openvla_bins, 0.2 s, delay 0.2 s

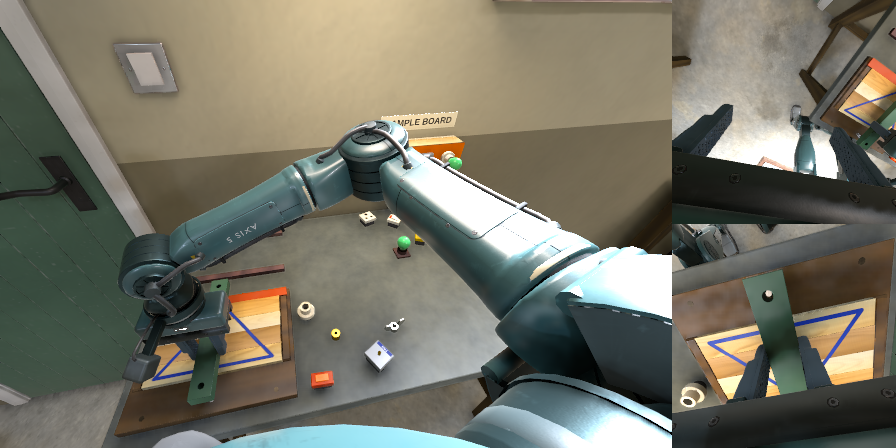R -217 211 442, 0 78 63, -98 13 -15, 32. L -511 94 237, 0 78 63, 88 -30 37, 110. Base. Head -28 39. Camera 510, 0 -78 -63

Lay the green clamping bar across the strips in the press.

128 136 134 128 128 128 1 128 128 128 128 128 128 255 128 128 128 128 128
